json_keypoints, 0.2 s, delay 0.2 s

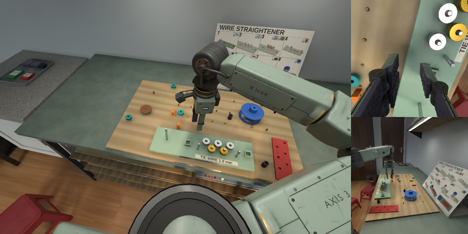R 585 5 863, -1 0 -100, -97 -23 1, 29. Base. Camera 231 16 1316, 62 13 -77, 21 -98 0
{"arm": {"points": [586.2, 5.8, 983.4, 609.1, 11.0, 863.3, 561.8, -0.2, 863.6]}, "base": [0.0, 0.0, 0.000]}

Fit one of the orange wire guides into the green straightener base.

{"arm": {"points": [607.6, 78.0, 961.8, 629.9, 84.3, 841.9, 586.1, 71.6, 841.7]}, "base": [-0.1, -0.3, 0.000]}
